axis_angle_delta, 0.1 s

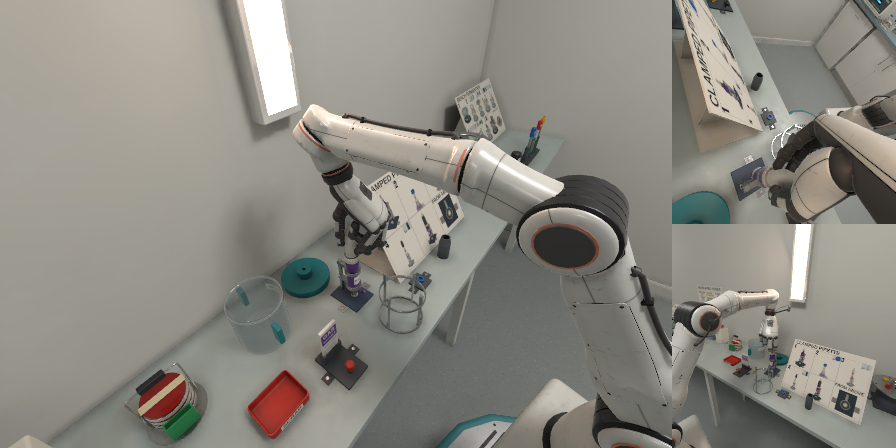R 626 123 210, 22 25 -94, -65 -68 -33, 22, tips 22 45 176, 34 88 178, 8 89 178, -14 57 86, -30 57 78. Base. Camera 159 446 702, 68 -42 -60, -57 -81 -9

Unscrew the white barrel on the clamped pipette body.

position: 0.1 0.0 0.1; rotation: 0.01 -0.02 1.00 27.3; gripper: 0.7; thumb: 0.2 3.0 -1.1; index: -0.3 -1.5 -0.5; middle: -0.1 -1.5 -0.6; ring: -0.1 0.1 -0.4; little: 0.0 0.1 -0.3
base: 0.0 0.0 0.0
